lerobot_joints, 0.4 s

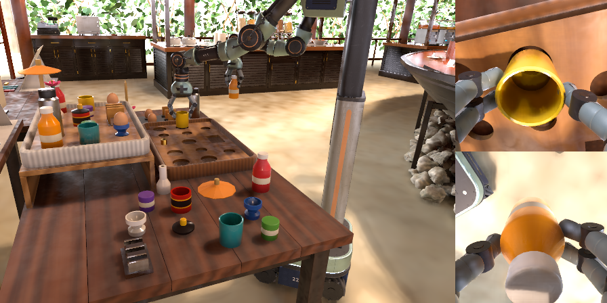R joints 13 0 85 -1 -98 25, 492 -235 914, 1 0 -100, 90 -43 1, 47, tips 0 -32 145, 12 32 146, -12 32 146. L joints 34 0 43 0 -77 25, 580 240 855, 0 1 -100, -91 -42 -1, 49, tips 0 33 145, 12 -32 146, -12 -33 147. Torso joints 890. Base. Camera -63 1550 1259, 29 -88 -37, -95 -32 3
{"right_j1.pos": 13.0, "right_j2.pos": -0.5, "right_j3.pos": 85.4, "right_j4.pos": -0.6, "right_j5.pos": -97.9, "right_j6.pos": 25.3, "right_grip.pos": 37, "right_thumb_x.pos": 0.0, "right_thumb_y.pos": -32.4, "right_thumb_z.pos": 145.2, "right_index_x.pos": 11.5, "right_index_y.pos": 32.1, "right_index_z.pos": 146.4, "right_middle_x.pos": -11.5, "right_middle_y.pos": 31.8, "right_middle_z.pos": 146.4, "left_j1.pos": 34.2, "left_j2.pos": 0.1, "left_j3.pos": 43.0, "left_j4.pos": -0.2, "left_j5.pos": -76.8, "left_j6.pos": 25.1, "left_grip.pos": 39, "left_thumb_x.pos": 0.0, "left_thumb_y.pos": 33.1, "left_thumb_z.pos": 145.2, "left_index_x.pos": 11.5, "left_index_y.pos": -32.1, "left_index_z.pos": 146.5, "left_middle_x.pos": -11.5, "left_middle_y.pos": -33.2, "left_middle_z.pos": 146.8, "t1.pos": 889.6, "forward.pos": 0.0, "left.pos": 0.0, "turn_left.pos": 0.0}

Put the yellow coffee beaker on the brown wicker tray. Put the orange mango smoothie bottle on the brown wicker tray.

{"right_j1.pos": 12.9, "right_j2.pos": -0.5, "right_j3.pos": 85.6, "right_j4.pos": -0.6, "right_j5.pos": -98.0, "right_j6.pos": 25.3, "right_grip.pos": 26, "right_thumb_x.pos": 0.0, "right_thumb_y.pos": -18.0, "right_thumb_z.pos": 141.5, "right_index_x.pos": 11.5, "right_index_y.pos": 20.3, "right_index_z.pos": 143.6, "right_middle_x.pos": -11.5, "right_middle_y.pos": 20.2, "right_middle_z.pos": 143.6, "left_j1.pos": 35.4, "left_j2.pos": -0.2, "left_j3.pos": 39.3, "left_j4.pos": -0.8, "left_j5.pos": -74.3, "left_j6.pos": 25.1, "left_grip.pos": 27, "left_thumb_x.pos": 0.0, "left_thumb_y.pos": 18.5, "left_thumb_z.pos": 142.1, "left_index_x.pos": 11.5, "left_index_y.pos": -21.1, "left_index_z.pos": 144.5, "left_middle_x.pos": -11.5, "left_middle_y.pos": -20.8, "left_middle_z.pos": 144.7, "t1.pos": 889.7, "forward.pos": -0.1, "left.pos": 0.2, "turn_left.pos": 0.0}
